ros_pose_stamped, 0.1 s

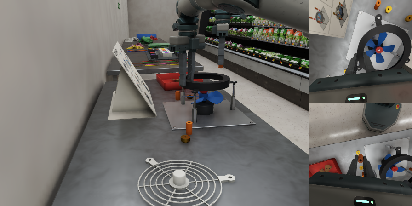R 520 -221 994, 0 0 -100, -5 100 0, 20. L 627 54 964, 1 1 -100, -65 -76 -1, 23. Camera 469 959 1189, 29 -90 -32, -96 -29 -3
right_pose: {position: {x: 0.5199, y: -0.2211, z: 0.9935}, orientation: {x: -0.024, y: 1.000, z: -0.001, w: 0.000}}
right_gripper: {position: 0.0198}
left_pose: {position: {x: 0.6270, y: 0.0539, z: 0.9637}, orientation: {x: -0.937, y: 0.348, z: -0.005, w: 0.005}}
left_gripper: {position: 0.0229}

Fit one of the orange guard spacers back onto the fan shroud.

right_pose: {position: {x: 0.5199, y: -0.2212, z: 0.9936}, orientation: {x: -0.025, y: 1.000, z: -0.001, w: 0.000}}
right_gripper: {position: 0.0000}
left_pose: {position: {x: 0.6268, y: 0.0536, z: 0.9571}, orientation: {x: -0.937, y: 0.348, z: -0.004, w: 0.004}}
left_gripper: {position: 0.0000}
